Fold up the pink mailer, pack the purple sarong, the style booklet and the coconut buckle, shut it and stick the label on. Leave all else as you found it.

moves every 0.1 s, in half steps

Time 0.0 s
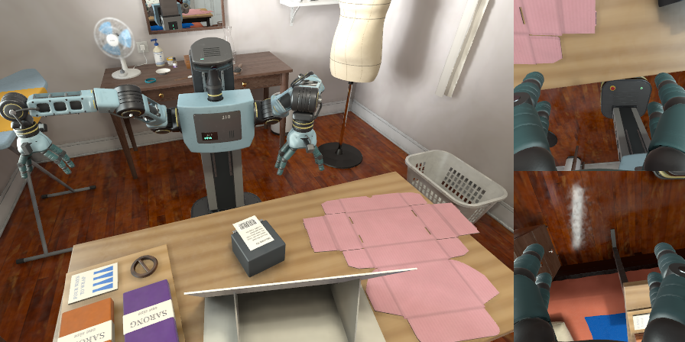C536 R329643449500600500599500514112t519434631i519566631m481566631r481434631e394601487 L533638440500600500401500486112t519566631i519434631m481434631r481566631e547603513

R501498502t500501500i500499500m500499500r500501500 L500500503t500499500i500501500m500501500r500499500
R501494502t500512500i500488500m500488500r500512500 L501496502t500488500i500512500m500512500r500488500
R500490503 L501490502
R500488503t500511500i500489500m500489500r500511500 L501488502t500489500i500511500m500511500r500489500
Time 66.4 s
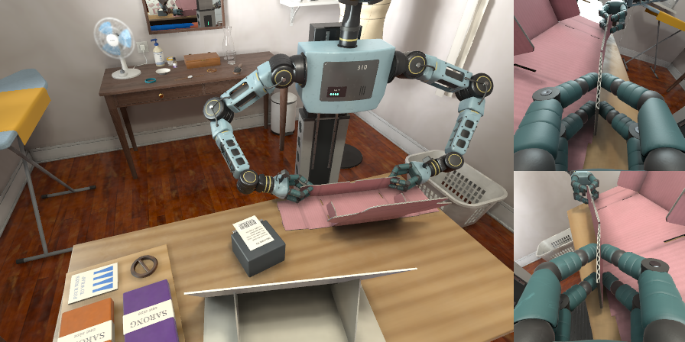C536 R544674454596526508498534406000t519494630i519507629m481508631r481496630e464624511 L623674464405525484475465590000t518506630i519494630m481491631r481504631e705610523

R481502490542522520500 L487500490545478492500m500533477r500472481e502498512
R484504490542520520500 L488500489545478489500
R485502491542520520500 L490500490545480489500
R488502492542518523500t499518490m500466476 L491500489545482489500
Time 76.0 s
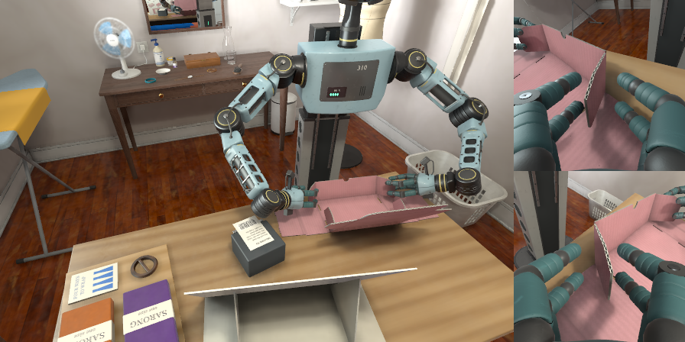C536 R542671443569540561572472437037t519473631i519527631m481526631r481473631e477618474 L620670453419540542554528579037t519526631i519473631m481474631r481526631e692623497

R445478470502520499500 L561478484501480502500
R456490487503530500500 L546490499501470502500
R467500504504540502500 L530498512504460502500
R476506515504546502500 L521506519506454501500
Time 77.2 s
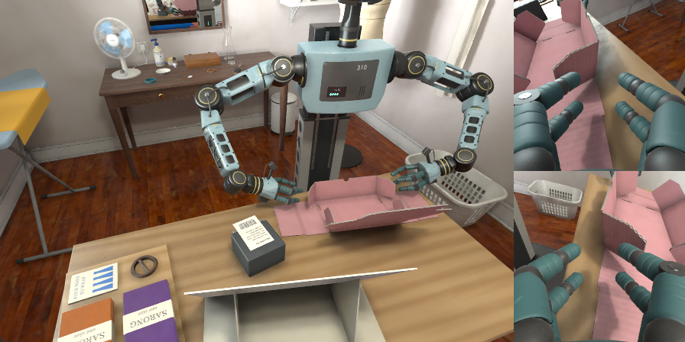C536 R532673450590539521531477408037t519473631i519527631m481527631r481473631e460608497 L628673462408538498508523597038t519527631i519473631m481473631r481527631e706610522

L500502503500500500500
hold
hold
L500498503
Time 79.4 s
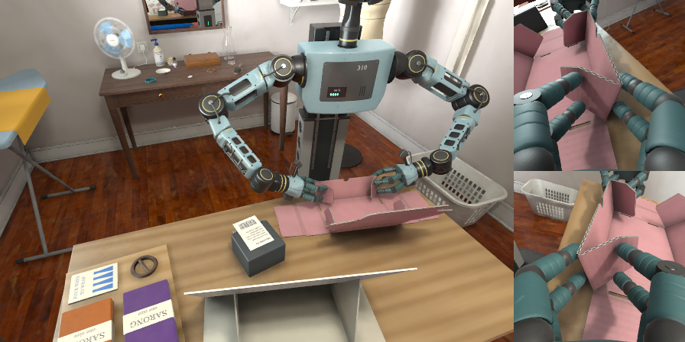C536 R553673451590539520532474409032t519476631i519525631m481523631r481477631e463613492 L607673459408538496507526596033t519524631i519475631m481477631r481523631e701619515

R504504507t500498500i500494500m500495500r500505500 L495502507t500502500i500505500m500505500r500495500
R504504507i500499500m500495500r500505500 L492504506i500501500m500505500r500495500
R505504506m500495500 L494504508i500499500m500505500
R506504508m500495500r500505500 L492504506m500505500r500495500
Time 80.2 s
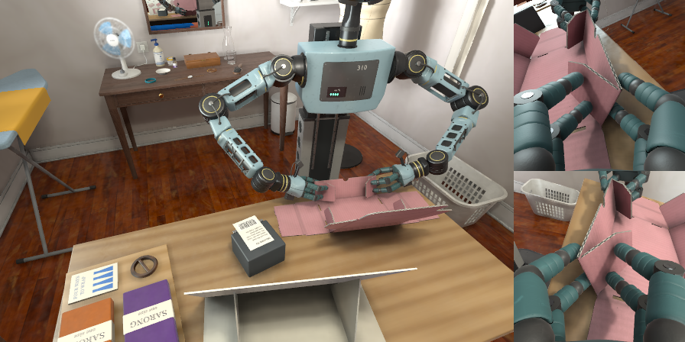C536 R555674453590539520532474409033t519474631i519523631m481515632r481486631e463613493 L605674460408538496507526596034t519526631i519476631m481484631r481514631e701620515

R505504509t500506499i500490497m500491496r500508497 L494504508
R506504508 L492504506t500494499i500509498r500494497
Rt500505499i500492498m500491497r500508497 Lt500495499i500507498m500510497r500492497
Rt500504499i500494498m500491497r500507497 Lt500494498i500507498m500511496r500491497
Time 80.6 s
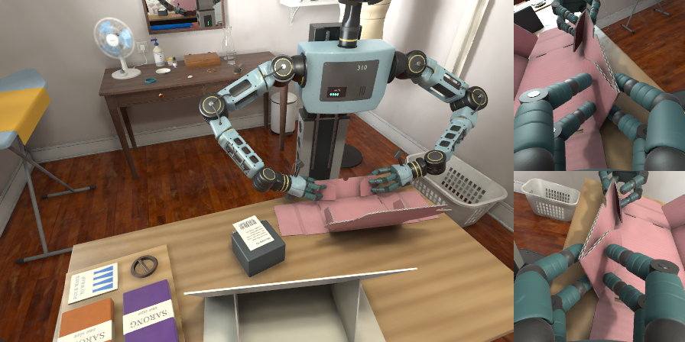C536 R555675454590539520532474409018t519480630i519514629m481511630r481489630e463613493 L604675461408538496507526596017t519519630i519486629m481490630r481510629e700620515

Rt500503499i500495499m500491497r500508497 Lt500494499i500507498m500511496r500490497
Rt500504499i500495499m500490497r500509497 Lt500496499i500506498m500510496
R500498500t500498501i500503501m500499500r500501500 L502498499t500503501i500497501m500502499r500499500
R500498497t500488502i500516503m500516502r500485502 L502496496t500514502i500483503m500486501r500515502
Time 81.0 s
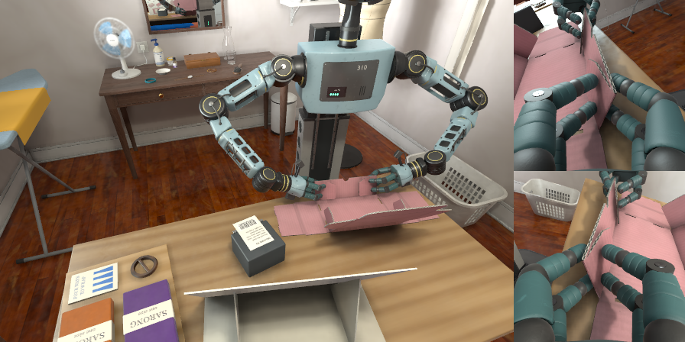C536 R555675454590539520532474409013t519482630i519511628m481509630r481490630e463614493 L604675461408538496507526596011t519517629i519490628m481490630r481510630e700620515

R501496494t500482502i500525503m500526502r500475502 L503496495t500520502i500474504m500475501r500526502
R499496493t500485501i500522502m500527501r500475501 L502496493t500517501i500477503m500473501r500527501
R499496493i500517501m500518500r500483500 L502496493i500484501r500517500
R499496493i500511500m500508500r500492500 L502496493i500490500m500491500
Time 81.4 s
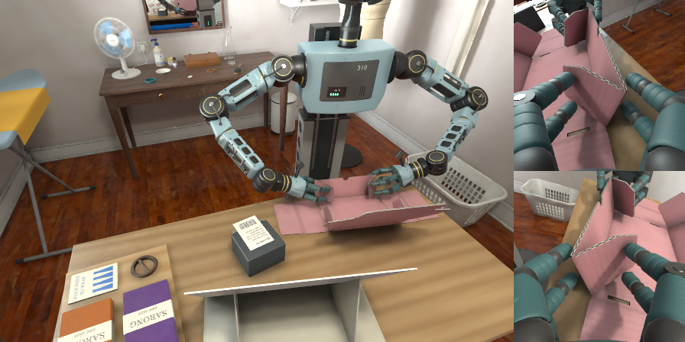C536 R555674453590539520532474409054t519465631i519535631m481535631r481465631e464614492 L605674459408538497507526596054t519535631i519465631m481465631r481535631e700620514

R501496494i500504500m500502500r500497500 L502496493i500496500m500498500
R499496493i500500499 L503496495i500499500
R499496493i500498500 L503496495i500501500
R499496493 L503496495
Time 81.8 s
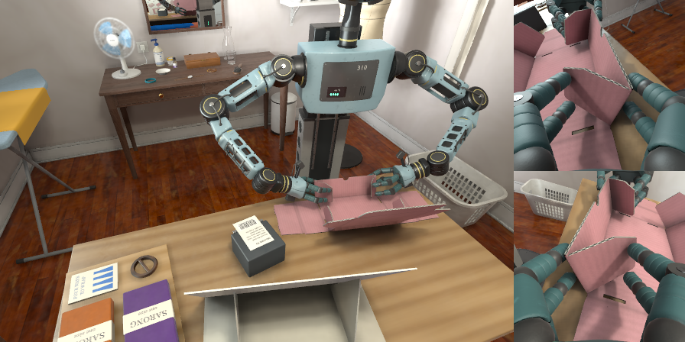C536 R555674451590539521532474409056t519465631i519537631m481536632r481464631e464614492 L605673458408538496507526596057t519536631i519463631m481464631r481536631e700620514

R499496493 L502496493
R499496493 L502496493i500501500
R499496493 L502496493
R501496494 L502496493
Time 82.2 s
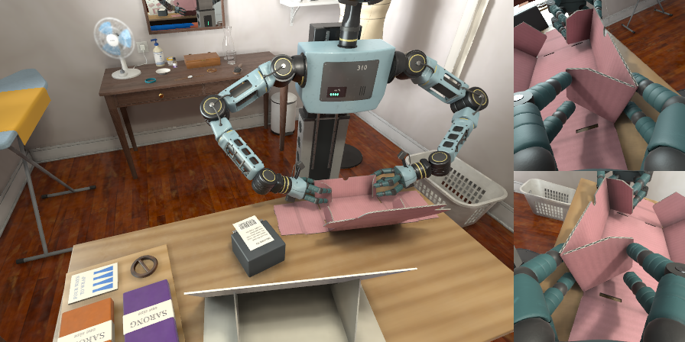C536 R555673450590539520532474409055t519464631i519536631m481536632r481464631e464614491 L606673457408538497507526596056t519536631i519464631m481464631r481536631e700620513

R501496494 L502496493
R501496494 L502498493
L502498496
R497498497 L503498500
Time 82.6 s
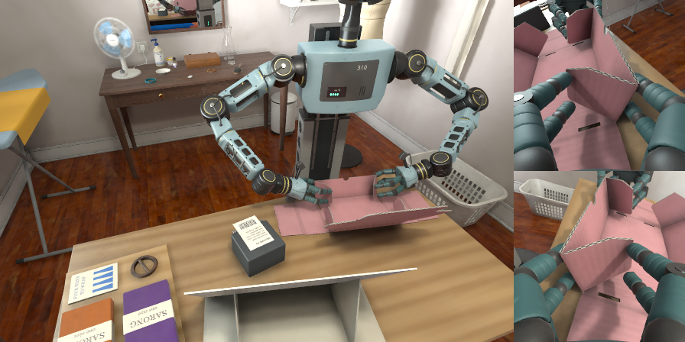C536 R555673449590539520532474409056t519464631i519536631m481536632r481464631e465614490 L606673455408538496507526596056t519536631i519464631m481464631r481536631e700620513

R483500498 L517498505
R467500498t500505500i500495500m500495500r500505500 L533500509t500495500i500505500m500505500r500495500
R453500499 L547500511
R446500497t500505500i500495500m500495500r500505500 L554500510t500495500i500505500m500505500r500495500
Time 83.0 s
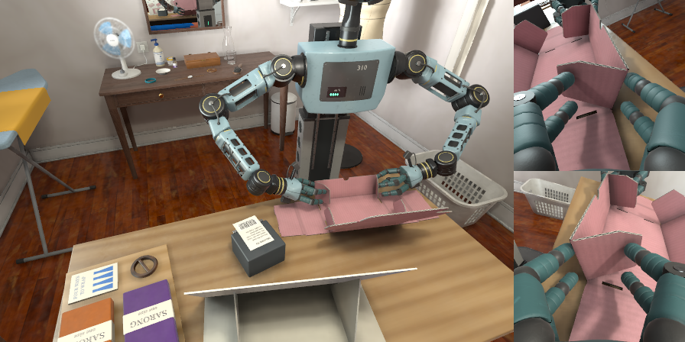C536 R550673448590539520532474409048t519468631i519533631m481533632r481467631e464613492 L611673456408538496507526596049t519532631i519467631m481467631r481533631e701619515

R438500494t500505499i500493499m500493499r500507499 L563500511t500496500i500507499m500507499r500493499
R430500490t500513497i500480495m500480495r500520495 L570500510t500487497i500520495m500520495r500480495
R424498489t499500500i500499500m500499500r500501500 L576500511t500499500i500502500m500502500r500498500
R427498490 L574498509i500497501m500496501r500504501
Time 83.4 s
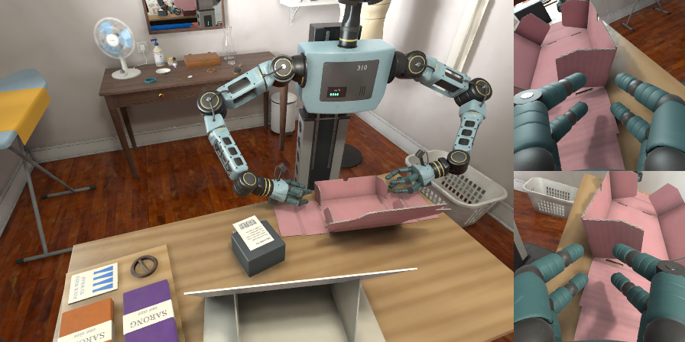C536 R538673446590539520532474409032t519475630i519523630m481523630r481477630e462611494 L623673458408538496507526596032t519525630i519478630m481478630r481522630e704614519

R445498493 L553498508i500491502m500491502
hold
Rm500502500 L510500502r500502500
hold
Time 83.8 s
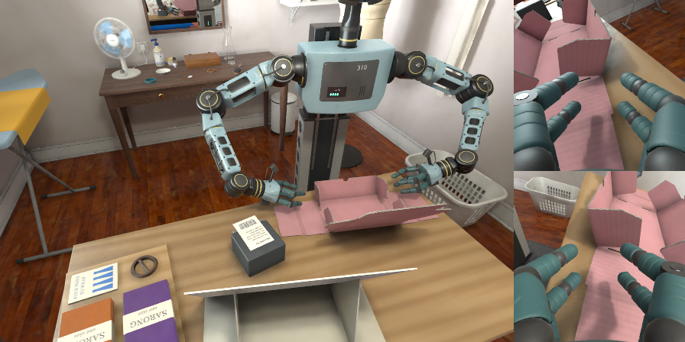C536 R533673446590539520532474409043t518470631i519529631m481530631r481471631e461610495 L628673459408538496507526596043t519530631i519471631m481471631r481530631e705611520

hold
hold
R492494494487494506500 L510494497488504489500
R483488485475490513500 L521488491478510479500
R475482479464486519500 L530482486469514471500
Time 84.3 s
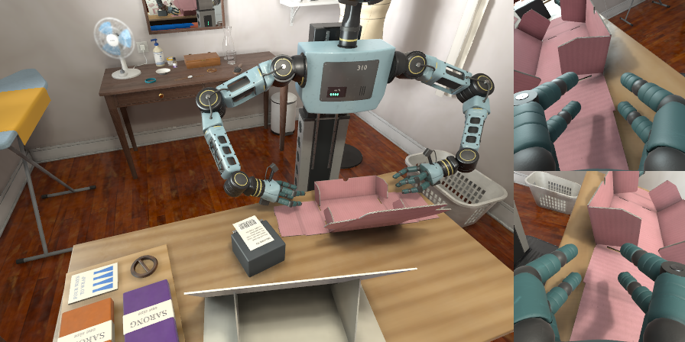C536 R532672445588542520535469411043t518470631i519530631m481530631r481471631e461609495 L630672458410542496510530595043t519530631i519470631m481470631r481530631e706610521

R472480479461486522500 L533480486468516470500
R472480479459484523500 L534480485466516468500
R472482479459484523500 L534482485466516468500
R474486477458484521500 L531486485466516468500
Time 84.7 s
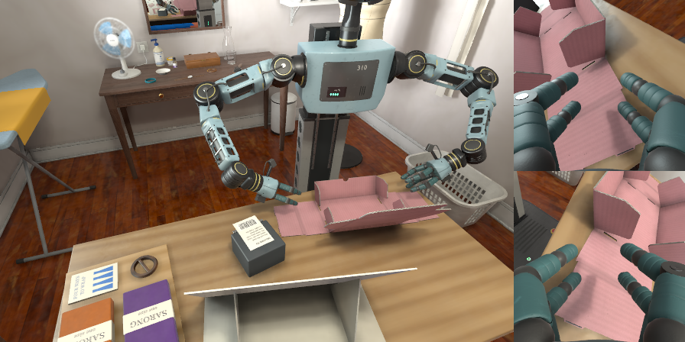C536 R527670441580557516547456424043t518470631i519530631m481530631r481471631e459604496 L635669455418557495525544586043t519530631i519470631m481470631r481530631e707604521

R477490478458484521500 L530492483466516468500
R480496478461478519500 L527494483467522472500
R482498478464472516500 L523498484470528476500
R486500480467466514500 L520500484472534479500
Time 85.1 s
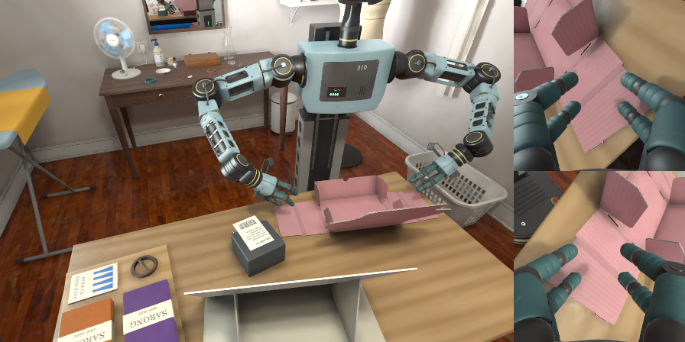C536 R523669437572569511560446441043t518470631i519530631m481530631r481471631e458602497 L640669452428568492543554573043t519530631i519470631m481470631r481530631e708601522

R486502480470466514500e506500482 L517504483474536480500
R488504482470466514500 L516504485475536479500
R489506480470466514500 L517506486474534477500
R490508482470464514500 L517508486474534477500
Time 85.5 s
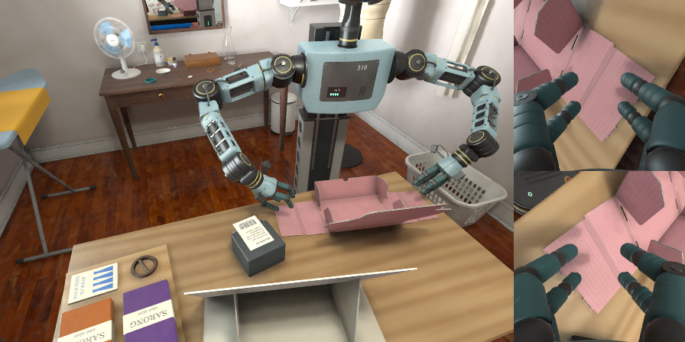C536 R521670433564576512574443464043t518470631i519530631m481530631r481471631e459602494 L643670449435576495562557553043t519530631i519470631m481470631r481530631e707604519

R489508480469464512500 L516508485472534479500e496506483
R489508480469464512500 L515508483474536480500
R489508480469464512500 L515510483474536480500
R489510480469466515500 L517510483475536479500
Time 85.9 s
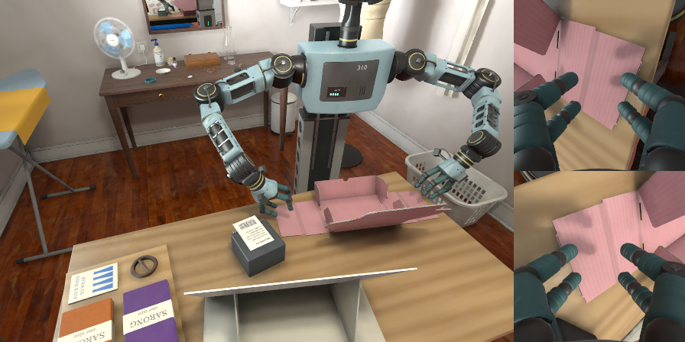C536 R519672430556582510583445491043t518470631i519530631m481530631r481471631e461603492 L646671446443582496578555530043t519530631i519470631m481470631r481530631e706605517

R490508482470468514500 L516510485475532479500
R493506488478476511500 L511506491482524484500
hold
L503500500
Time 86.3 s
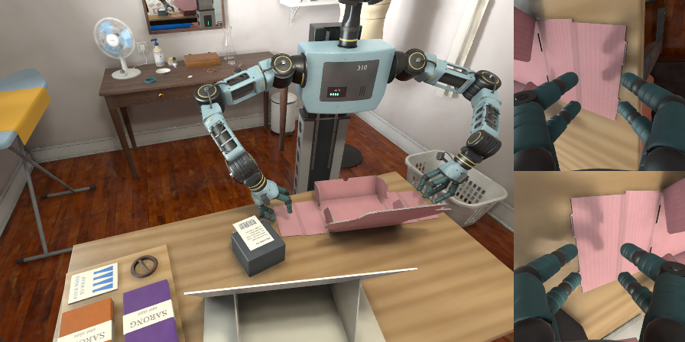C536 R518673427549587507586450511043t518470631i519530631m481530631r481471631e461604491 L648673444450587494586550512043t519530631i519470631m481470631r481530631e706606515

hold
hold
hold
R504520502 L496520501
R508540501 L492540499
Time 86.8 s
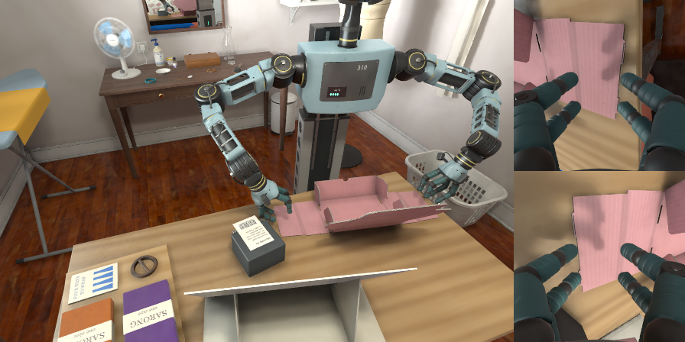C536 R518674427549587507586450512043t518470631i519530631m481530631r481471631e461604491 L648673444451587494586550511043t519530631i519470631m481470631r481530631e706606515

R515542503 L484542500
R520528502 L480528498
R524512504 L476512499
R526506507t501498500r500498500 L473504499
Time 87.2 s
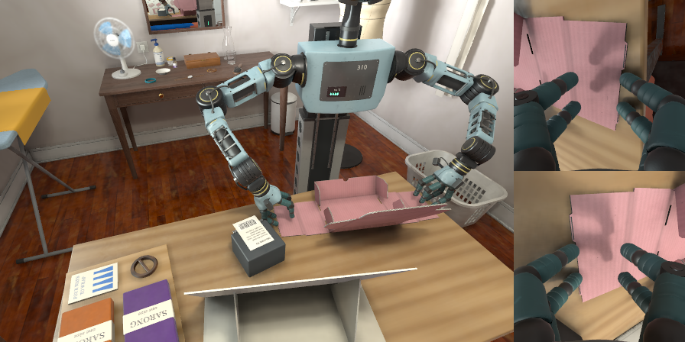C536 R520678427549587506586451512042t518472631i519530631m481530631r481472631e462606489 L646678444451587494586549511042t519528631i519470631m481470631r481528630e704610513

R522486505 L477484498t500502501r500502501
R521466504t501498501r500498501 L480462498t500502501r500502501
R524448504 L477446498
R529436507 L472436500
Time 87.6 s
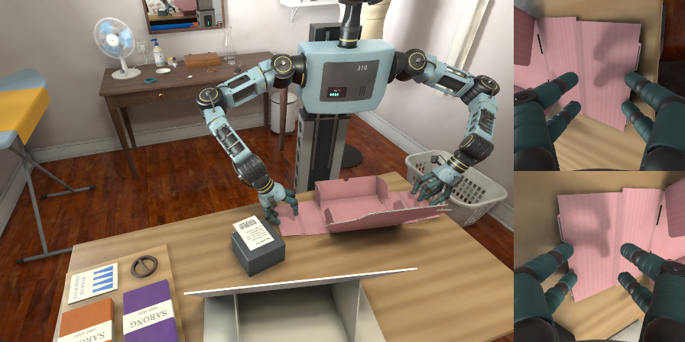C536 R523674427548587507587451512049t519465632i519530631m481530631r481465632e462606489 L643674443452587494587549512049t519535632i519470631m481470631r481535632e705609512

R539438510t500506500r500506500 L462438500t500495500r500495500
R550446511t500508499r500508499 L451446496t500493499r500492499
R560456510t500510499r500510499 L439456495t500491499r500491499
R566468511t500511499r500511499 L435468493t500489499r500489499
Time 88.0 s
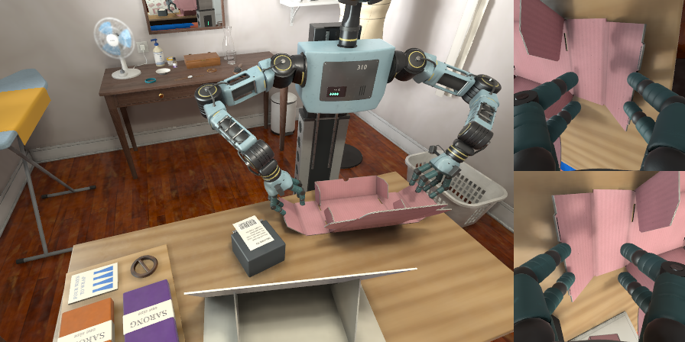C536 R528664428547588506587453512050t519463632i519530631m481530631r481463632e462603488 L638664442453588494587547511050t519536631i519470631m481470631r481537631e704608510

R554484510t500512499r500512499 L447484495t500488499r500488499
R529500507t500511499r500511499 L470500498t500490499r500490499
R483514501502500496500 L517514505500500503500r500495500
R439524495502500499500t499500500r500501500 L560522510500500500500t500500501r500500501
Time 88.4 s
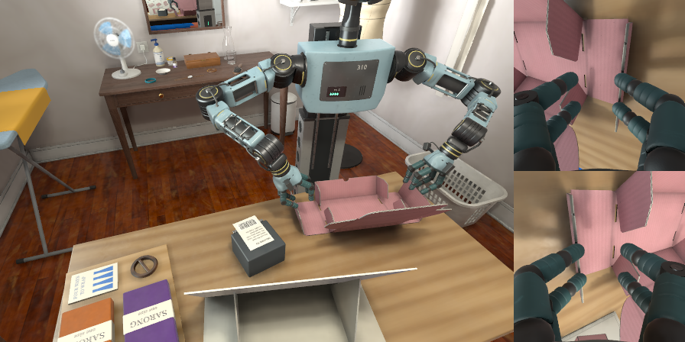C536 R533662429548588506587452512035t519478629i519530631m481530631r481478629e463604487 L633662442452588494587548511036t519522629i519470631m481470631r481522629e703610507

R413540491502500493500t499496501r500497501 L587538515499500508500t500504501r500503502
R410556491503500482500t499495501r500495501 L591554514498500520500t500505501r500505502
R434570495503500475500t500495501r500494501 L569568511496500527500t500505501r500505501
R460576499503502475500t500495501r500494501e506520501 L540576508496500527500t500504501r500505500
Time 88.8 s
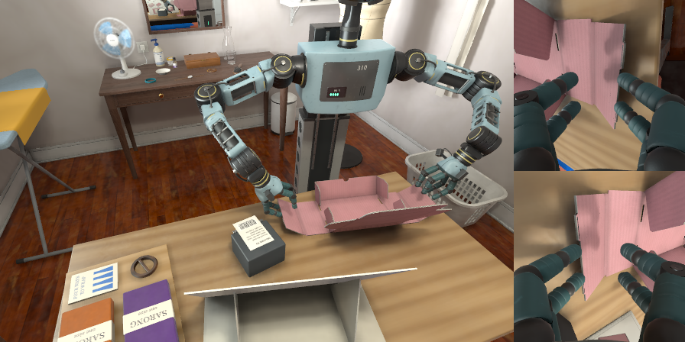C536 R520670427554584508583445511040t518474631i519530631m481530631r481474630e461604491 L646669443445584494583555511041t519527631i519470631m481470631r481526631e706606515

R486558501500502482500 L515558506t500503500
R496532501 L504534502t500502500
R498510501
R500502503500500500500
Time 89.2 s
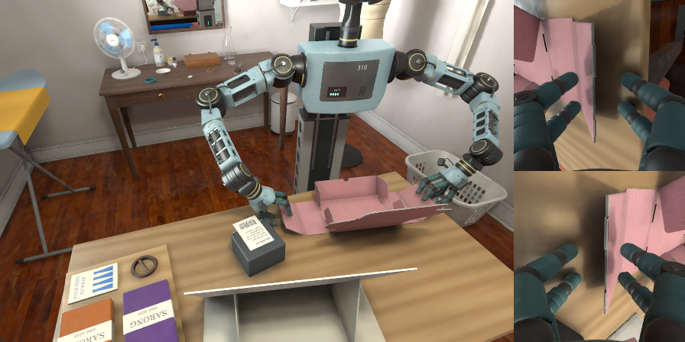C536 R519677427561579508578438510043t518470631i519530631m481530631r481470631e462606490 L647677444439579493578561510044t519530631i519470631m481470631r481530631e705608516

hold
hold
Rt501500500
R508500501499500498500t501505500i500495500m500495500r500505500 L493498501500498503500t500495500i500505500m500505500r500495500
R524500504501500494500 L477500498498500507500
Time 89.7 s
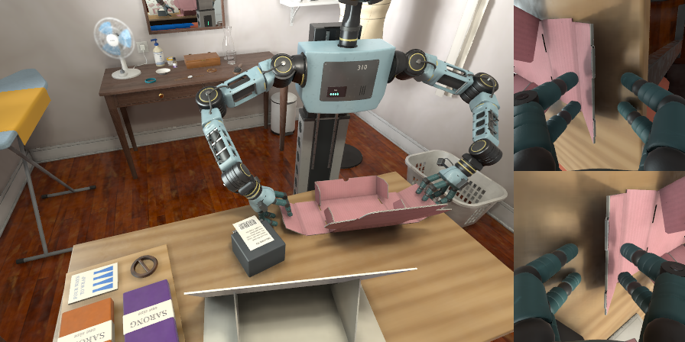C536 R519677427561579508578439510042t519471631i519529631m481529631r481471631e462607490 L647677444439579493578561510042t519529631i519471631m481471631r481529631e705608516

R536502507501500492500t500505500i500495500m500495500r500505500 L463502496498500510500t500495500i500505500m500505500r500495500
R545502507501500489500t500504499i500494499m500494499r500506499 L457504494499500511500t500499500i500502500m500502500r500498500e493516485
R539502507501500489500t500510497i500485496m500485496r500515496 L463502496499500511500t500493498i500510497m500510497r500490497
R524502504t500505500i500495500m500495500r500505500 L477502498t500495500i500505500m500505500r500495500
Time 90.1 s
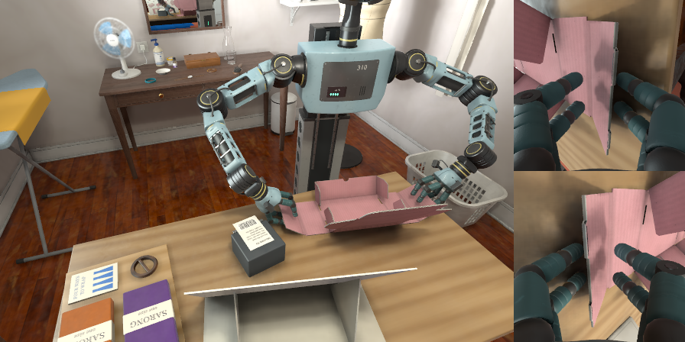C536 R525678427565575509575434510027t519478630i519521630m481521630r481479630e463609489 L641677443435575492575566510032t519524631i519476631m481476631r481524631e704611514

R510502502501500494500t500503501i500497501m500496501r500503501 Li500504500
R500500503t500501502i500499502m500499502r500501502 L500500503500500503500t500497501i500502501m500502501r500498501
R497500503500500497500t500504501i500497501m500497501r500503501 L503500503500500503500t500496501i500503501m500503501r500497501
Rt500505500i500496500m500495500r500505500 Lt500495500i500504500m500504500r500496500
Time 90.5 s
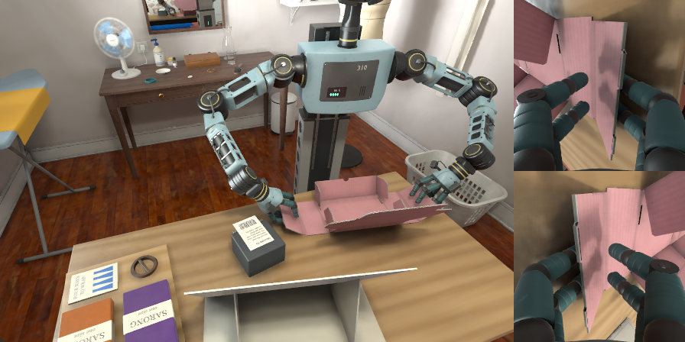C536 R526678428567574509573432510018t519482631i519517631m481517631r481483631e463609489 L640678443433574492573567510021t519518631i519481631m481481631r481519631e704611514

R498500501500500497500t500506500i500495500m500494500r500505500 L501500502500500503500t500494500i500504500m500504500r500496500
R498502501t500506500i500495500m500494500r500505500 L503500500t500494500i500505500m500505500r500495500
R496502501500500497500t500506500i500495500m500495500r500505500 L504502502498500504500t500494500i500505500m500505500r500495500
Rt500506500i500495500m500495500r500505500 Lt500494500i500504500m500505500r500495500
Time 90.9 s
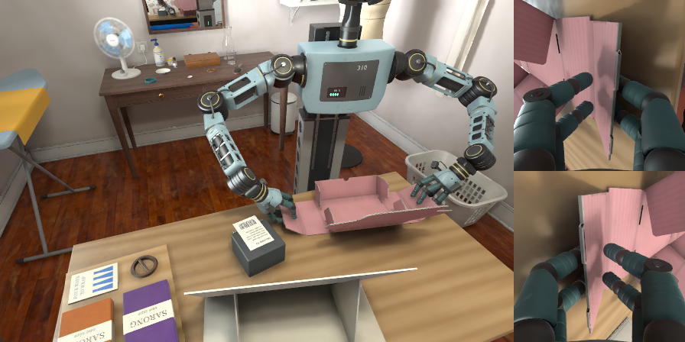C536 R526678428568573509572431509006t519489632i519511631m481510631r481489631e463610489 L640678443432573492572569510009t519512632i519486631m481486631r481514631e704611514

R504486502499500506500t500506500i500495500m500495500r500505500 L496486501501500494500t500494499i500505500m500505500r500495500
R517458505496500521500i500495500m500495500r500505500 L482458500504500479500t500494499i500505500m500505500r500495500
R533436506495500535500t500505498i500495498m500494498r500506498 L467436498505500465500t500499500i500505500m500505500r500495500
R548426508493500542500t500512493i500482490m500482490r500518490 L453426497504500458500i500502500m500505500r500495500
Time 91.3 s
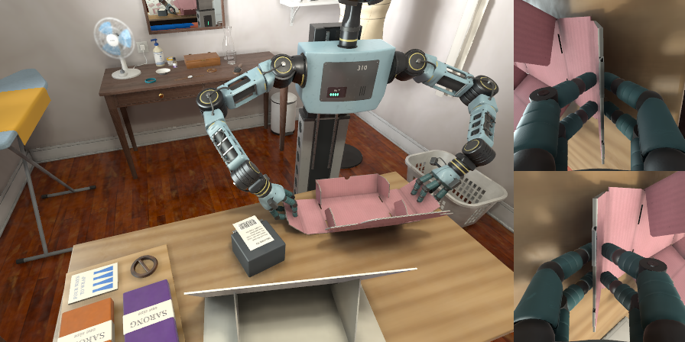C536 R528673428561579509578438510000t519493632i519509632m481508632r481491632e462607489 L638673442438578493578562510000t519507631i519490631m481491631r481509631e704610513

R556430509494500543500t500519488i500472482m500472481r500528481 L445432496505500455500t500496498i500505498m500505498r500495498
R559440509494500543500t500521487i500469479m500469478r500531479 L441440494505500455500t500487493i500517491m500516491r500483490
R560450508495500545500r500530480 L441450491506500454500t500479488i500527483m500527482r500472482
R562458509494500546500r500528481e541500433 L440458492506500454500t500478487i500531480m500531479r500470480
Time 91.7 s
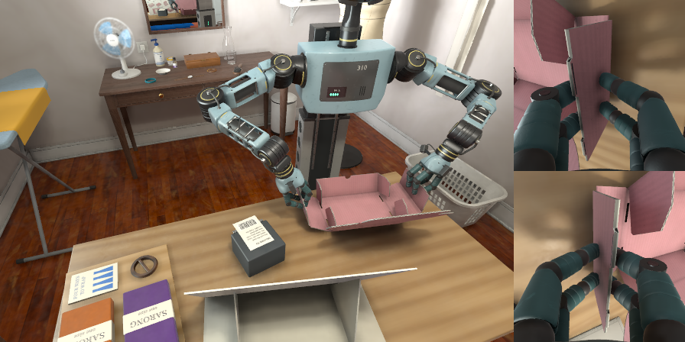C536 R536663429539592506591460512000t519495630i519507631m481507631r481494630e465605484 L630663442460592496591540512000t519506630i519492631m481492631r481506630e701611503

R562466509494500546500 L438466491505500455500t500479488i500530480r500472482
R564474509493500545500 L436474491505498455500r500473483
R569480508494500543500 L433480490505498455500
R572484509495500545500 L430484490506498454500
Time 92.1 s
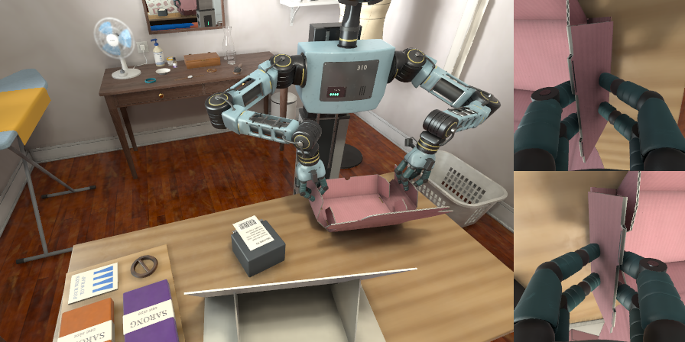C536 R545658430514599502598486513000t519495630i519508631m481507631r481495629e474605472 L621658440485599498598515513000t519506630i519492631m481492631r481506629e690614486

R574488509495500545500t500519489i500469479r500526483 L424486489506500454500e391488395
R581490511495500545500 L417490490507500455500e384466399
R572494509495502538500 L430494493505500462500e397458418
R549498506 L455496495
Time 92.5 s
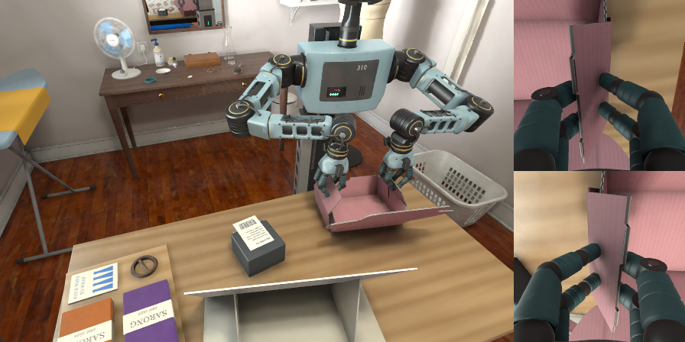C536 R557656432489599498598511514000t519495630i519508631m481508631r481495629e491606458 L609656438511599502599489512000t518506630i519492631m481492631r481505629e672610469

Ri500468477m500468477r500525484
Lm500531478r500474484
R487502503502500493500 L509498505499498508500e523492509
R462500498505500478500 L536498507498498523500e566492534
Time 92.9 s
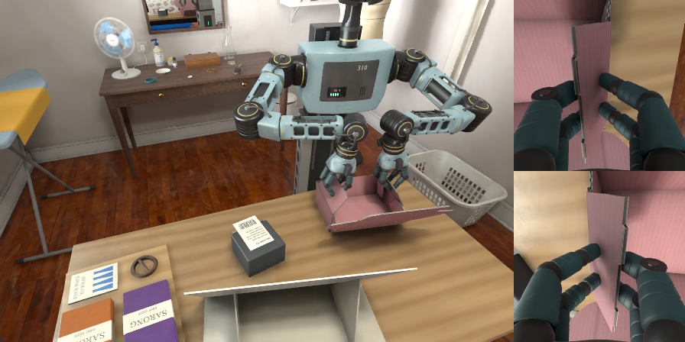C536 R559656432485599497598516513000t519495630i519508631m481508631r481495629e495606456 L607656438515599502598485512000t518506630i519492631m481493631r481506629e669608467

R437502495507500464500t500510496i500482491m500482491r500513494 L563500511496498537500t500489495i500516492m500517491r500486493
R420508493507502455500t500499500i500499500m500501500r500501500 L580504512494498543500t500499500i500499500m500499500r500499500
R409516489508502452500t500498500i500502500m500502500r500498500 L591514514495500545500t500502500i500498500m500498500r500502500
R400528488508502452500t500496500i500504500m500504500r500496500 L601526513497500547500t500504500i500496500m500496500r500504500
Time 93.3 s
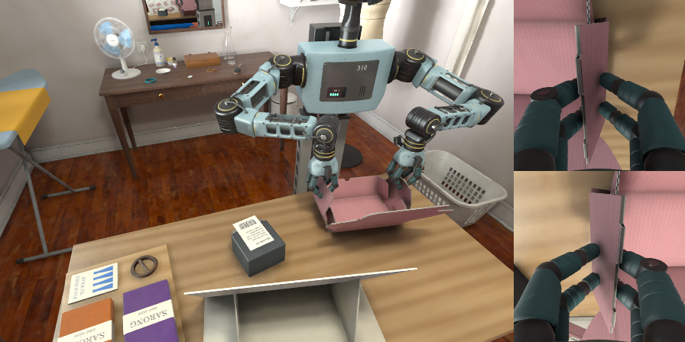C536 R548657431507600501599493513001t519493630i519510632m481510632r481494630e478606468 L618656440493600499599507513001t518507631i519490631m481490631r481507630e687608480

R413528488505500462500t500499500i500500499m500500499r500499500 L590528512496500539500t500501499i500500499m500500499r500501499
R442520493502500477500t500498500i500502499m500502500r500498500 L559520509t500502500i500498500m500498500r500502500
R473508499t500486501i500513500m500514500r500485501 Lt500514500i500486500m500486500r500515501
Rt500483501i500515500m500515500r500484501 Lt500516501i500485500m500485500r500516501
